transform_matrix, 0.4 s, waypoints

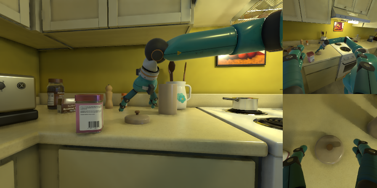R 600 -364 65, 62 -16 -77, -16 -98 7, 122, tips 0 -70 146, 12 69 147, -12 69 147. L 260 115 395, 34 -94 -7, -94 -34 3, 126, tips 0 75 145, 12 -74 147, -12 -74 147. Camera 176 -55 133, 79 -61 -4, -61 -79 0
right matrix: 0.770 -0.160 0.618 0.600 -0.080 -0.984 -0.156 -0.364 0.634 0.071 -0.770 0.065; gripper: 0.122; thumb: 0.000 -0.070 0.146; index: 0.012 0.069 0.147; middle: -0.012 0.069 0.147
left matrix: 0.049 -0.940 0.339 0.260 -0.057 -0.341 -0.938 0.115 0.997 0.027 -0.070 0.395; gripper: 0.126; thumb: 0.000 0.075 0.145; index: 0.012 -0.074 0.147; middle: -0.012 -0.074 0.147

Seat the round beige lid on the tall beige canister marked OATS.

right matrix: 0.765 -0.152 0.625 0.604 -0.077 -0.986 -0.145 -0.364 0.639 0.062 -0.767 0.022
left matrix: 0.049 -0.940 0.339 0.260 -0.057 -0.341 -0.938 0.114 0.997 0.027 -0.070 0.395
